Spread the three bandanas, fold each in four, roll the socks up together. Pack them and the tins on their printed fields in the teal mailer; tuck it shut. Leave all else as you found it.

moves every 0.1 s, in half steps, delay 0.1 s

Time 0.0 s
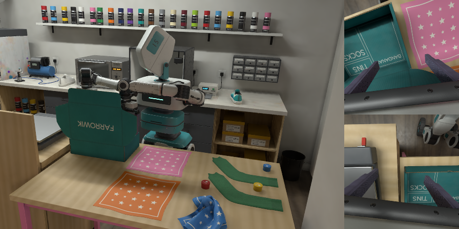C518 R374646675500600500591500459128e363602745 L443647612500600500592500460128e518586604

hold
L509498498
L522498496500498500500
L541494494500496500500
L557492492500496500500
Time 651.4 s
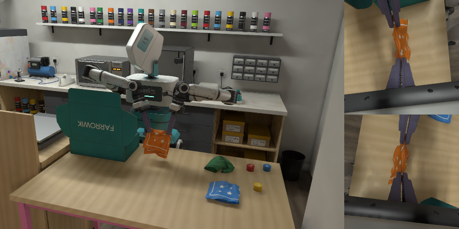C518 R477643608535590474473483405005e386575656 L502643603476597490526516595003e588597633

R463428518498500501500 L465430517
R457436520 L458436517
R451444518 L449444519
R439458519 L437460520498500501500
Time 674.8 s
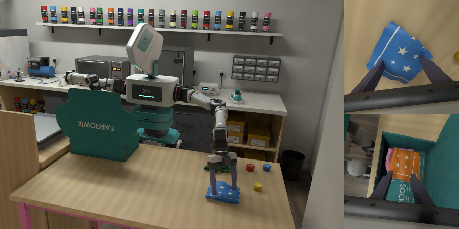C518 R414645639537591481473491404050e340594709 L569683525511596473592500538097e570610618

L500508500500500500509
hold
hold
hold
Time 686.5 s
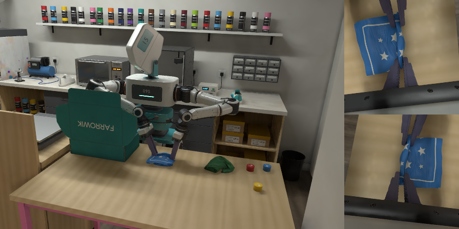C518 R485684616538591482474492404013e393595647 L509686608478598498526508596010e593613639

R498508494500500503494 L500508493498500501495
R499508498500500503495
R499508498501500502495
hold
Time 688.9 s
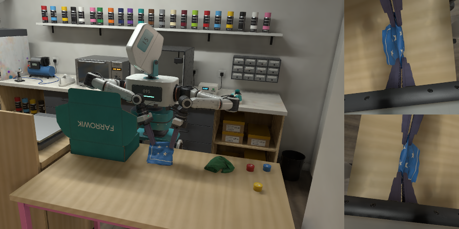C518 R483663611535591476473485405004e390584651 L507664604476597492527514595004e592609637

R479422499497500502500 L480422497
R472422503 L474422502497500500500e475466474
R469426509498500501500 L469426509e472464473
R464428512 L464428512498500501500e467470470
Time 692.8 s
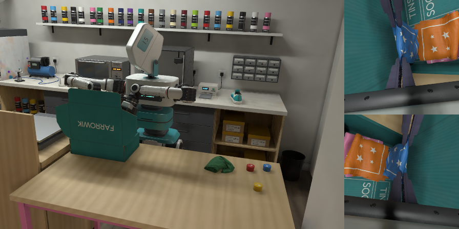C518 R410649616527579445477450416004e340598707 L434650608467585459523550584004e527590610

R513514523502500499500 L506518508
R513520523504500499500 L507522512503500500500
R511526524504500499500 L507526515503500500500
R510528523504500499500 L508526517503500498500
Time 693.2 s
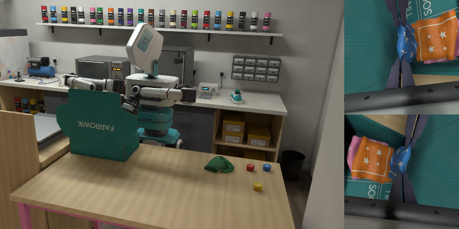C518 R412652620527580447476452415004e339599708 L435654610467586460523548584004e527592609

R507526522504500499500 L507524520503500498500
R506526521506500498500 L507526522504500499500
R507528522508500497500 L507526525507500500500
R507526522508500497500 L508526527509500498500
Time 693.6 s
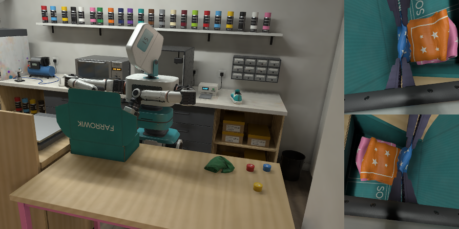C518 R414658625528582450476456414004e339601709 L437660614468587462524546586004e527595609

R505524524509500498500 L508526527508500497500
R505524524509500498500 L508524527508502497500e497506500
R505526524509500498500 L509524528509500498500e496506501
R505524524509500498500 L509522531510500497500
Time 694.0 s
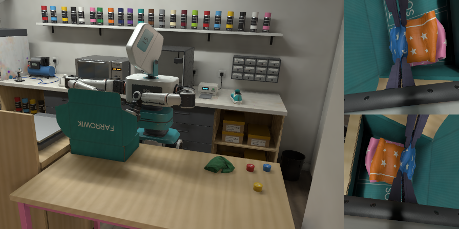C518 R415664630530584455475462411004e339602710 L438665620470590468525540588004e526597608

R505524524510500497500 L507520532512502496500
R505524524510500497500 L507520530510500497500
R504522522508500497500 L506520528510500497500
R503516518506498498500e501498502 L507514522509500498500
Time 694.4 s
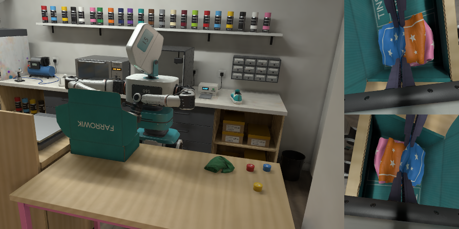C518 R417669635531587461474468409004e339604710 L440670626472593475525532591004e525600608

R504512512506498498500 L504508515506500498500
R502506506504500499500 L503506508
hold
hold
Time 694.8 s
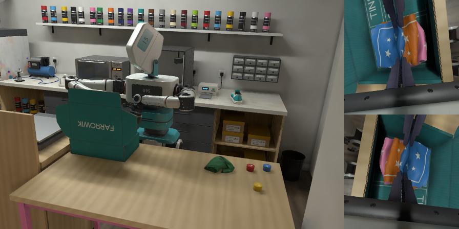C518 R417672638533588465474472407004e339604711 L441672630473594479526528593004e525601608

hold
R500502500504500499516 L500502500504500499516
R501504502507500500500 L501504502507500500500
L500502500506500501500
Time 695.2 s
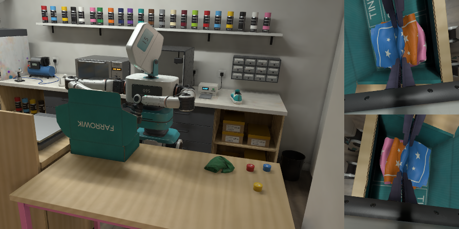C518 R417672638533588466474474407004e339604710 L441673630473594481526526593004e525602608

hold
hold
R500498500
R498494501502500499500 L501494502502500499500
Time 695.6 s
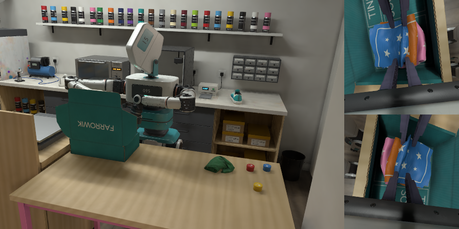C518 R417672638533589468474475407020e339603709 L441673630473595483526524593020e526602608

R498486504503500498500 L501486504504500499500
R496478508506500498500 L502478506506500498503
R493472510507500500504 L503472508506500498500
R491466512509500498500 L506466508506500498500
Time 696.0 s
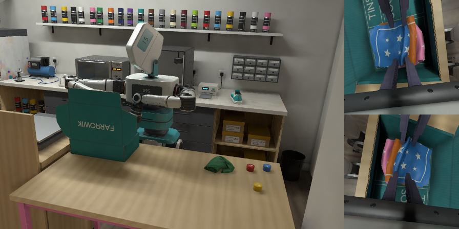C518 R417669639534589470474478406020e339603710 L442670631474595486526521594020e527601608

R490464510509500498510 L508464507509500498508
R486460508506500498500 L514460502509500498500
R479454506506500498515 L522456496509500498513
R472446503506500498500 L528448491512500499500
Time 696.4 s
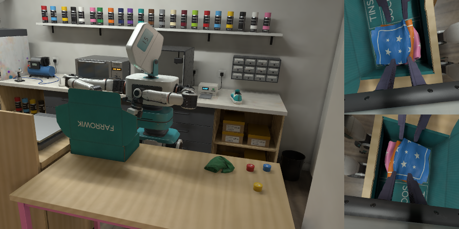C518 R415661642535590475473484405030e339601713 L444662632475596491527516595032e529598608

R468444502507498500509 L533444484512500499512
R467446500507498500500 L535446483510500500500
R470448500506500498503 L532452486510500500504
R477460500 L526462491507500500500
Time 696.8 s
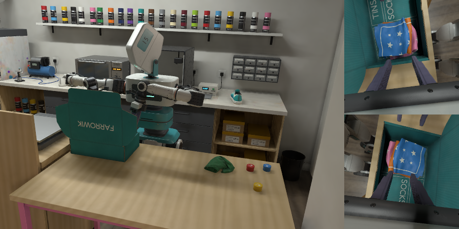C518 R408649642536591479474489404047e339599715 L451650630475597499527508596056e539595609

R483474498503500500500 L518474494504500499500
R492486499503500500500 L509486496
hold
hold
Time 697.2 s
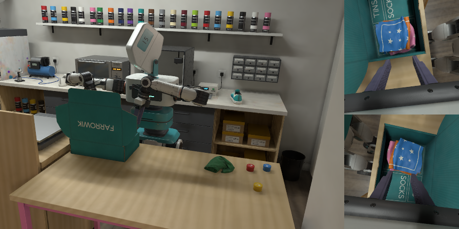C518 R404642642537591482474491404050e339598716 L455644628475597503527504596060e543593610

hold
R491498502 L510500497502496499500
R481496505500500503500 L525498493503490498505
R469494509501500504500 L543496490504484495500
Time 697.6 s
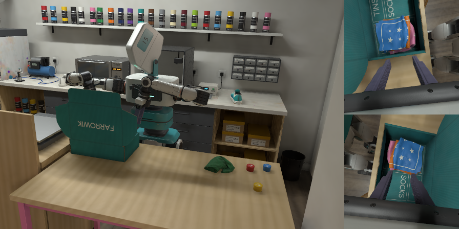C518 R403642642537591482474491404050e339598716 L456644627476597503525503597060e544593610

R460490510502500506497 L556494487505480494510
R453488514503502508500 L566492485505476494500
R447486513503502510496 L575492483506472491516
R444486515503500510500 L579492482506470491500
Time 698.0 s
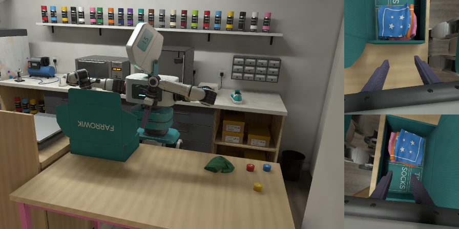C518 R393640645532593483473491404050e338599720 L469642624480598503508499600077e554593612

R444486515503500510500 L581494481506470491505e563496530
R447486513503502508500e501496517 L578496480506472491500e557496532
R450486510502502506500 L573496480506472491505
R453488508502500506500 L569500478504470492500
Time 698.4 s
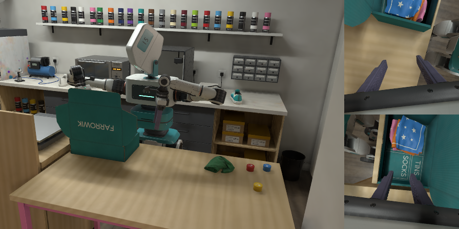C518 R381636648526595484473491404046e339599724 L487641620485599503485494599087e568593618

R456490506502500506500 L567504476502468493505
R461488505504500505497 L566506475501468494500
R464486502504500505500 L565506476501470494505
R464488502 L562506475501470494500
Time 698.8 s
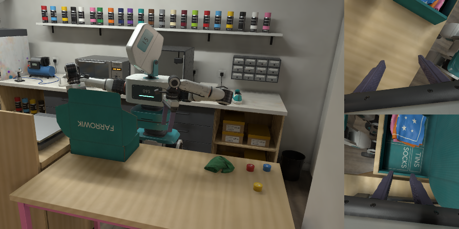C518 R372634649523596486474492404046e339599725 L501642615489599502462494592097e579596625

R464488502501500504500 L562508475501470494505
R462488504 L562508475501470494500
R464488502502500503500 L565506476501470494505
R464488502504500505500 L562506475501470494500
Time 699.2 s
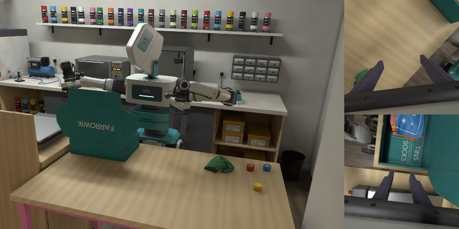C518 R364631650521597487474492404043e339599725 L515643610492600501441495581107e587599632

R464488502 L562508475501470494505
R462488504502500503497 L565508476501468494500
R462488504502502503500 L565506476501468494505
R463486501501502504500 L565508476501470494500
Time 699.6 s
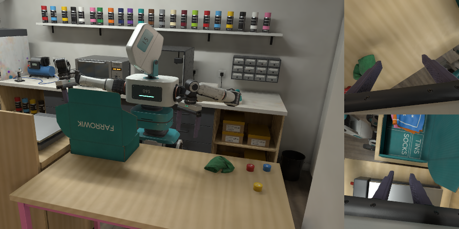C518 R356628651518598489474494404043e339598724 L529645604495600500424497564117e593601639

R463486501501500504500 L563508474501472494504
R463488501502500503500 L565512476501474494500
R460488500504500502500 L568516473501476494500
R459486499505500504500e502482483 L575522470500478497500
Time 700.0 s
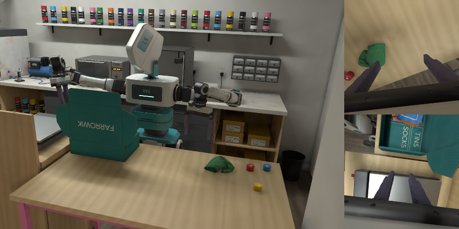C518 R347625651516598490473495404040e339597723 L544647599499600500412499547120e597604645

R459484496e503474485 L580526469499480498505
R458482494504500502500e506470488 L583530470499484498500
R458484494504500502500e506468485 L580532469499486498500
R461486495505500504500e509470488 L574530471499488498500
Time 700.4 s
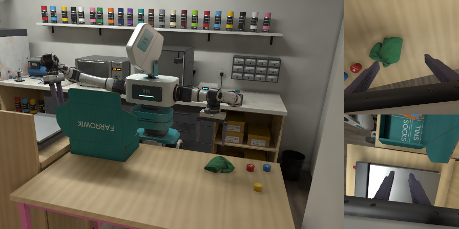C518 R338622650515599494474498404040e340592720 L561653592500600501406499534125e601606651

R465486497e507472487 L563526474499490498500
R473488498e506480491 L548520481499492498500
R483494498501500502500e504486492 L532512486
R490498497 L516506495500498500500
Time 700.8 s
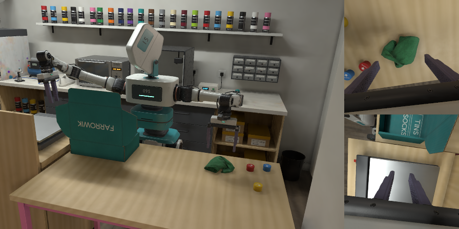C518 R331619650514599496474500404040e341586717 L574658587500600501404500527125e602607654

L506502498
hold
hold
L500506497500504503500
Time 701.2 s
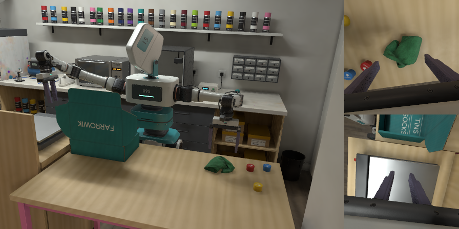C518 R330619649514599496474500404040e341585716 L575659586500600501404500527125e602607654

L502514496503510508500
L505524494505516514500
L507530490508520517500
L509532488508522517500
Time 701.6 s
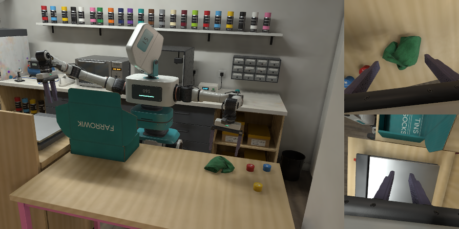C518 R330619649514599496474500404040e341586716 L576663585492600504407492535125e602607654

L508532491506524518500
L508534494507520515500
L507532492505516514500
L504532495504512509500
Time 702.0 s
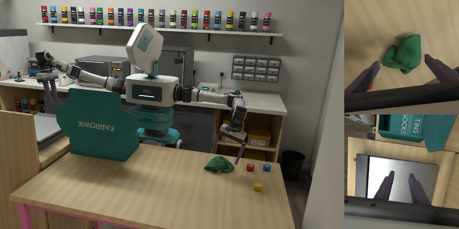C518 R330619649514599496474500404040e341586716 L578670583481598512415478549125e601608650

L502532499
L498532501500502500500
L498530501
L495526504
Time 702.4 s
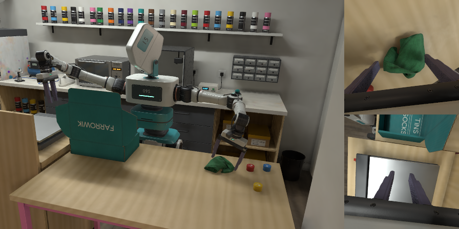C518 R330619649514599496474500404040e341586716 L578677583479597514418474552125e599609648

L492520506499500498500
L486514508498500497500
L481510512496500495500
L483508511494500492500
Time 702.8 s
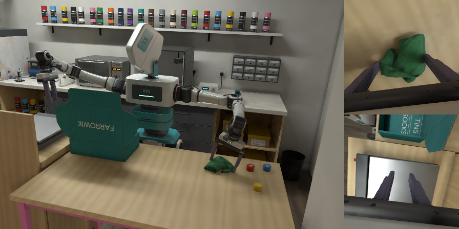C518 R330619649514599496474500404040e341586716 L575681584480597513418477552125e600610649

L484510509490498487500
L488514507488498481500
L490516507487500480500
L494512505488500481500
